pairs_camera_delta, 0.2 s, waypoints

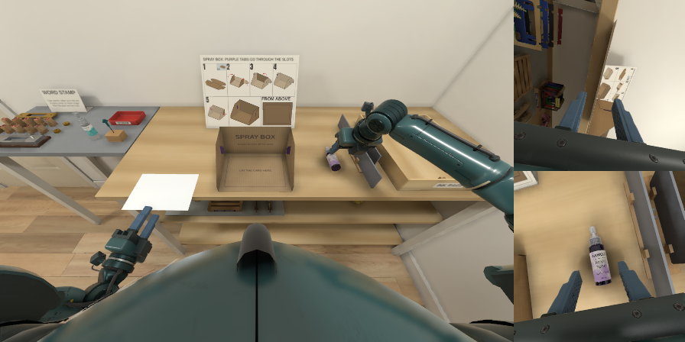R 295 -71 597, 0 25 97, 100 0 0, 55. L -323 133 524, 14 -73 67, 1 -68 -74, 40. Base. Head 0 49. Camera 1266, 0 -66 -75

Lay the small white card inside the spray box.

R: position x=+0 y=+0 z=+0 | L: position x=+2 y=-14 z=+15 rotation rx=+1.0 ry=+0.1 rz=-0.1 | base forward=+0 left=+0 turn_left=+0.0 | head pan=+0.0 tilt=-0.1
